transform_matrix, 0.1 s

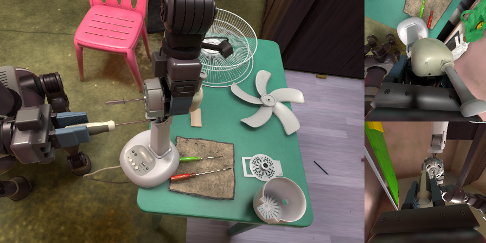R 526 327 1038, 20 98 -5, -96 19 -20, 25. L 532 517 1054, 20 -15 -97, 96 -19 22, 74. Camera 788 368 1447, -42 30 -86, 43 90 10
right matrix: 0.187 -0.961 0.203 0.526 -0.088 0.190 0.978 0.327 -0.979 -0.200 -0.049 1.038; gripper: 0.025
left matrix: 0.217 0.956 0.197 0.532 0.971 -0.190 -0.145 0.517 -0.101 0.223 -0.970 1.054; gripper: 0.074

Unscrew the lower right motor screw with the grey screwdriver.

right matrix: -0.312 -0.927 0.206 0.529 0.022 0.209 0.978 0.325 -0.950 0.310 -0.045 1.038; gripper: 0.000
left matrix: 0.217 0.957 0.191 0.532 0.969 -0.187 -0.165 0.516 -0.122 0.221 -0.968 1.055; gripper: 0.065
